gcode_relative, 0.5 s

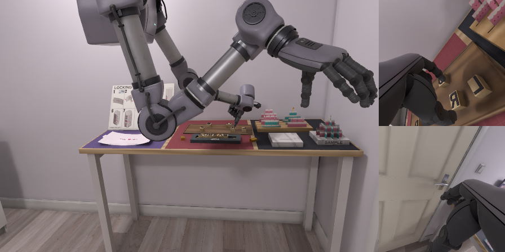R 463 -353 354, 32 -3 -95, 60 -76 23, 96, tips 15 -12 123, 26 105 124, 5 106 125, -16 106 122, -40 102 103. L 435 510 64, -32 12 -94, -12 -99 -9, 39, tips 15 -10 124, 24 -83 125, 5 -43 74, -11 -40 66, -27 -37 59. Base. Camera 178 -827 462, 0 96 -29, 100 -2 -6

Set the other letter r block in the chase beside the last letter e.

T2 G91 G1 X-5.2 Y2.3 Z-18.8 A0.0 B0.0 C0.0 S27.6
T2 M100 (thumb) -0.8 -9.0 -0.5
T2 M100 (index) -1.0 9.5 0.0
